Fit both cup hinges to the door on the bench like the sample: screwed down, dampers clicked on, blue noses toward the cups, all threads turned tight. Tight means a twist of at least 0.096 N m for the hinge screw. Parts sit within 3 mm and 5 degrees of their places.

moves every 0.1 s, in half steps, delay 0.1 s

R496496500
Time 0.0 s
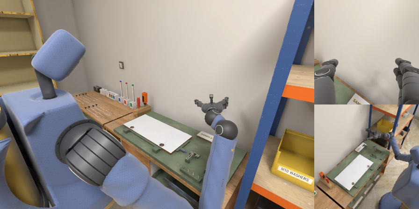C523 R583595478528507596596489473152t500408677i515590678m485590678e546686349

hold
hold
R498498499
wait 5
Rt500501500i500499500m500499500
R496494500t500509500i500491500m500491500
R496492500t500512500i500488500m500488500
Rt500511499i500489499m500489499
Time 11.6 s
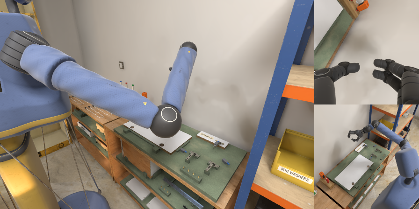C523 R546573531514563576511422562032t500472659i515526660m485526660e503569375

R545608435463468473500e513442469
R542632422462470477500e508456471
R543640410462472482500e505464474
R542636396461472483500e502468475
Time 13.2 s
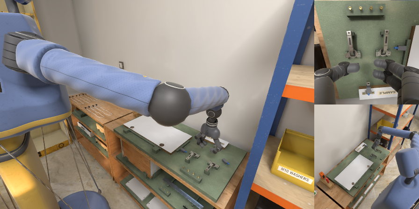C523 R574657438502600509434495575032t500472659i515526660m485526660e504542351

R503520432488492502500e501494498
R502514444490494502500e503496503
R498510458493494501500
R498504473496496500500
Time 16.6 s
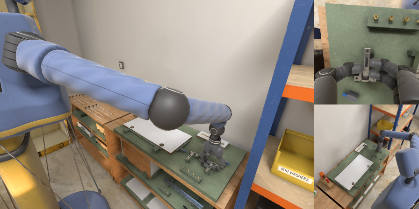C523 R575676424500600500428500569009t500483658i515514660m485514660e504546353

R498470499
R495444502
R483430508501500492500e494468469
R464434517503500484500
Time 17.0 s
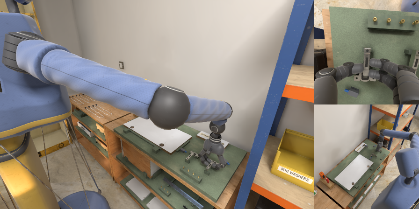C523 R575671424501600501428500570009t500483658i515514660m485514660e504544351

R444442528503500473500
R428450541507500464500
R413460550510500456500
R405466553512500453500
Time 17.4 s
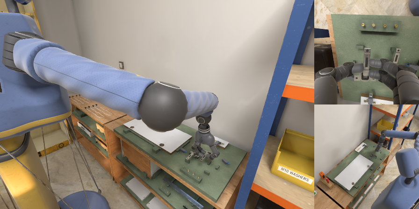C523 R565659429519598503429512570009t500483658i515514660m485514660e499538338

R399474557513500454500
R399480559517498455500e473512462
R399484559517498460500e480516472
R398488556519496467500
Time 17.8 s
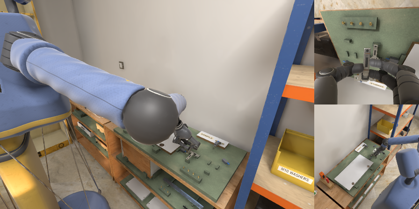C523 R546653442551585511436529571009t500483658i515514660m485514660e493540328

R399492557515496480500
R400496555514496493500
R402496560513496501500
R402498560511494505500e509522525
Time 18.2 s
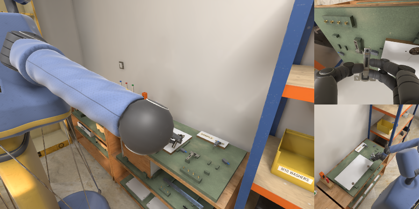C523 R526651454563574521440531574009t500483658i515514660m485514660e491545328

R404498561510494507500
R405498559509494508500
R401498558509496508500
R402496560511496509500e512532542
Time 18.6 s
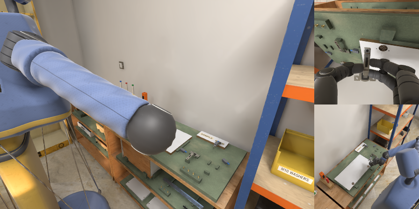C523 R506651466559575529436523574009t500483658i515514660m485514660e493552335

R404496561511494511500e513530545
R405496559511494511500e510534548
R403496559508494512500e513542560
R402496560507494514500e518542580
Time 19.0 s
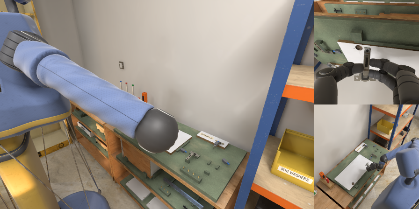C523 R486651479553577536432512573009t500483658i515514660m485514660e497560346

R415496555504496517500e528526601
R435500544497498518500e543500618
R450500535493498517500e540484615
R454500530490498518500
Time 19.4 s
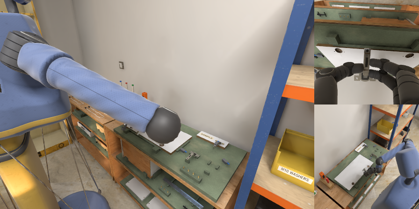C523 R468652490543581541429502570009t500483658i515514660m485514660e503567367

R444504535483498523500
R434506543476498531500t500510495i500490495m500490494
R428510552467500536500
R421512558465500537500e515460659
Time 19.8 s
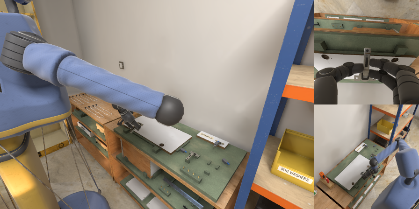C523 R457654497528590534428497569009t500483658i515514660m485514660e508565392

R415514561464500533500e516430672
R410518562469500526500e506414679
R412520558474500519500e494416667
R424522550481500514500e487428638
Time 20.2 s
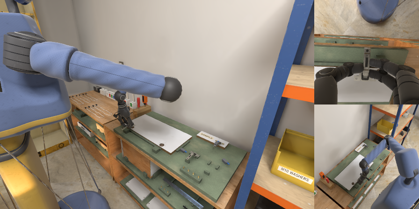C523 R439658509506599512429496570009t500483658i515514660m485514660e510554429

R441524540489500511500e482446603
R470530524495500507500e488482549
R494528513
R503518503499500502500
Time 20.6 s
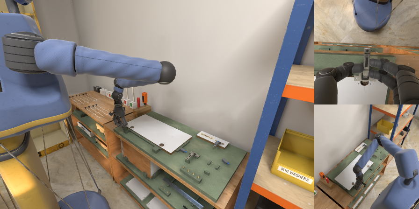C523 R427664518500600502429498570009t500483658i515514660m485514660e507544452

hold
hold
hold
R497498501
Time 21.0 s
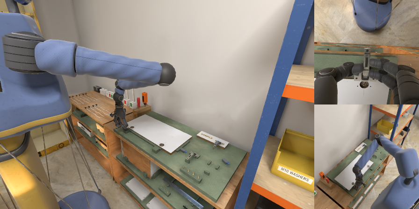C523 R427666518499600502429498570009t500483658i515514660m485514660e506545452

hold
hold
hold
hold
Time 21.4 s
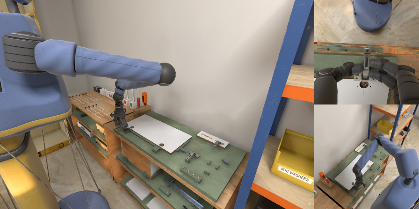C523 R427666518499600502429497570009t500483658i515514660m485514660e506545452

R511498515
R529500530500498500500
R538502538502498501500
R538504538502498501500
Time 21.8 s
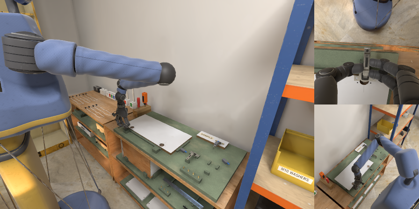C523 R431667522498600502428497569009t500483658i515514660m485514660e506545452

R532506533
R523510527502500501500
R513516516e500506496
R506520507
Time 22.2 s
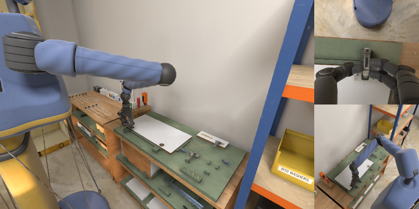C523 R438669528497600503428496569009t500483658i515514660m485514660e507545451

R501518503
R497516501
R496514498
R498514499
